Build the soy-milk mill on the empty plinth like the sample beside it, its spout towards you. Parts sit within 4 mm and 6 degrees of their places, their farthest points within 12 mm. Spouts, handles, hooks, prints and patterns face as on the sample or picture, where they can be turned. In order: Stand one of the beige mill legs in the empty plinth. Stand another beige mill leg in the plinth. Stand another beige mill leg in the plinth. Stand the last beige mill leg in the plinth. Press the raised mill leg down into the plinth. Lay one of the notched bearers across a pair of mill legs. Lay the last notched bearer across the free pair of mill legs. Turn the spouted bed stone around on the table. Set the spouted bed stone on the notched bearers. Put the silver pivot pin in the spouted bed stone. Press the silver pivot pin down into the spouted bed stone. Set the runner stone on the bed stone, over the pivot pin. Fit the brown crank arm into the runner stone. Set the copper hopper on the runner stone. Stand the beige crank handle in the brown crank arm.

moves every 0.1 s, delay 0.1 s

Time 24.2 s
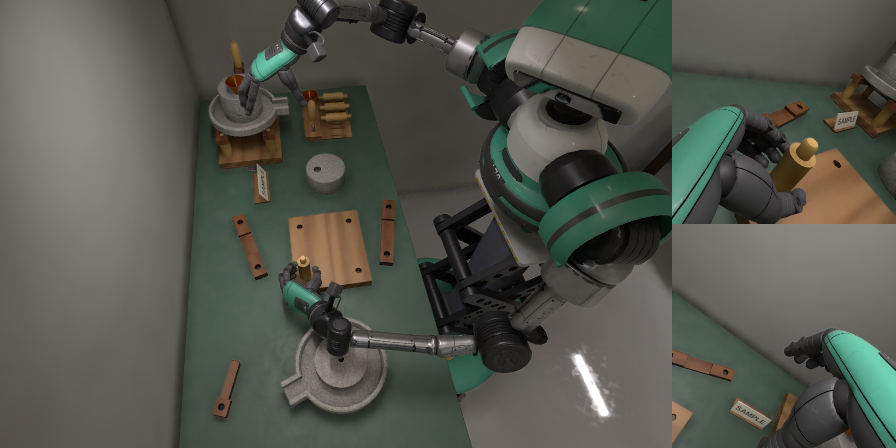C556 R469643424502600500402502482096t515488623i521606624m504606625r487607622l472604602e536632492 L481722368509545589599504488036t515479625i521428625m504428625r488427622l472425610e584701316

R506505492494499496500
R508506490492499494500e502501503
R510507488491499492500e503500504
R512507486489499491500e502501503
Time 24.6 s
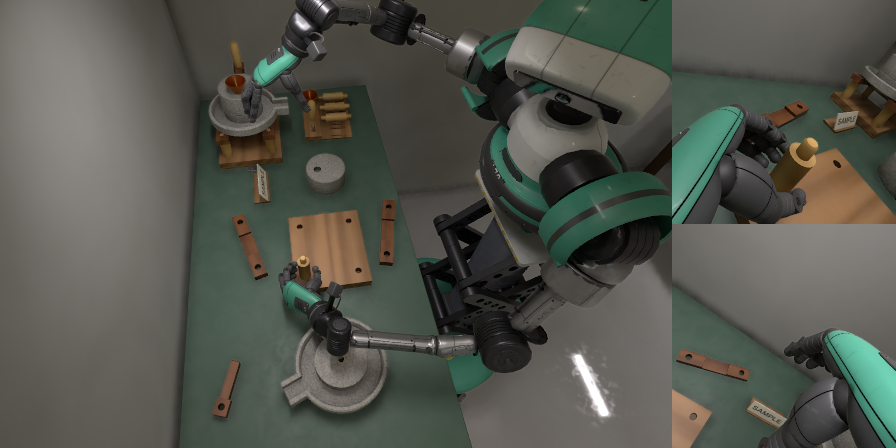C556 R471645421508599492402506481096t515488623i521606624m504606625r487607622l472604602e536633492 L481722368509545589599504488036t515479625i521428625m504428625r488427622l472425610e584701316

R514507484487499489500e502503503
R516506482485500487500e502503503
R518504481484501485500e503503504
R521503480483501484500e503503504
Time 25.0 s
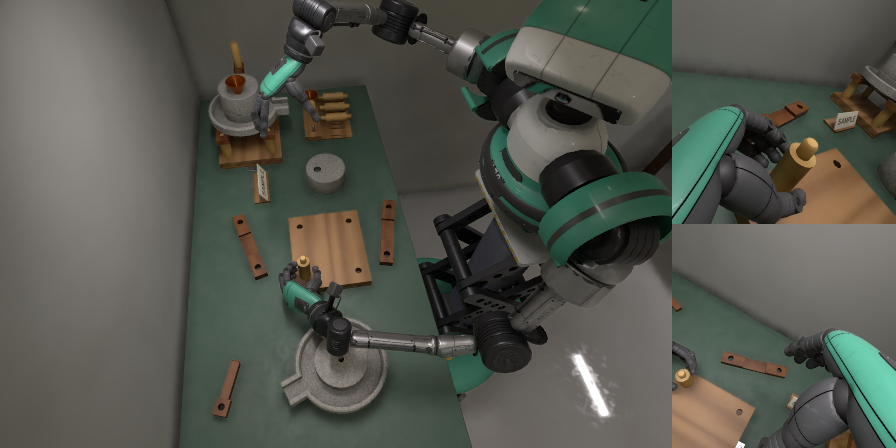C556 R478647412525593472404519478096t515488623i521606624m504606625r487607622l472604602e537634494 L481722368509545589599504488036t515479625i521428625m504428625r488427622l472425610e584701316

R522500479481502482500e503504504
R522496479479502479500e503505504
R523492480478503477500e505505507
R522487481478505475500e505505506
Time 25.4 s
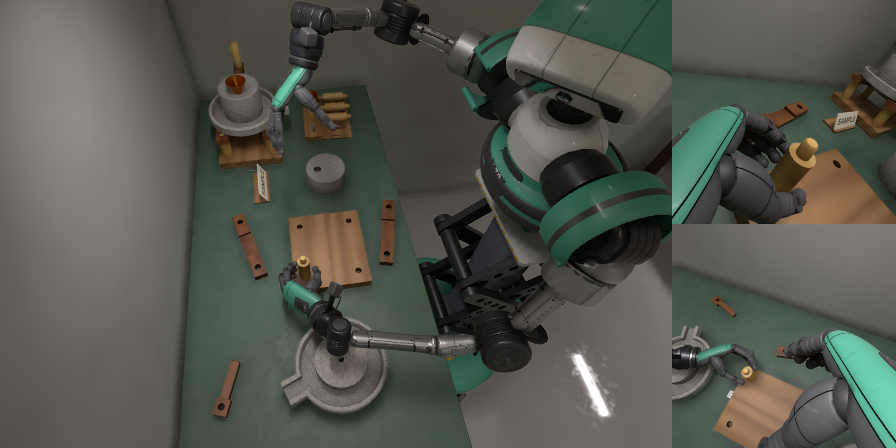C556 R487647404544576451410535473096t515488623i521606624m504606625r487607622l472604602e538635495 L481722368509545589599504488036t515479625i521428625m504428625r488427622l472425610e584701316

R520482482477506472500e504505505
R518476484476506470500e505504506
R514475488476507468500e506506507
R509469491476508465500e506506507
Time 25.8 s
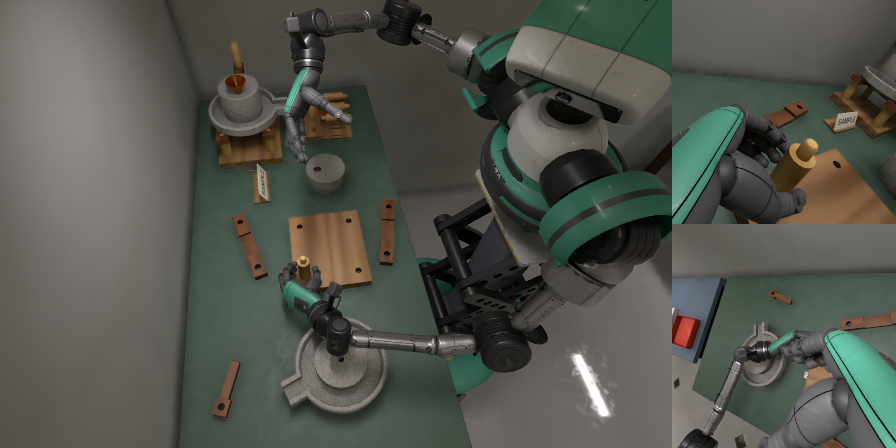C556 R496638395561535429426557465096t515488623i521606624m504606625r487607622l472604602e540637498 L481722368509545589599504488036t515479625i521428625m504428625r488427622l472425610e584701316

R503465495476509463500e507504507
R496465500476509460500e507507507
R489463505476509458500e507505507
R481467510476509456500e507505507
